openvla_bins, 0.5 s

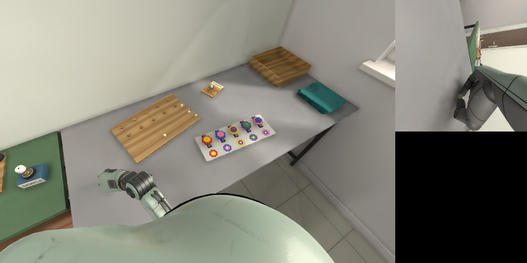R -345 190 768, -21 -13 97, -95 24 -18, 1, tips 22 41 128, 24 69 131, 8 53 79, -13 51 71. Base. Head 24 54. Camera 740, 0 -59 -81

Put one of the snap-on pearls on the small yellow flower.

129 129 127 74 153 141 0 128 128 129 127 129 128 128 128 129 128 128 128 128 128 128 128 128
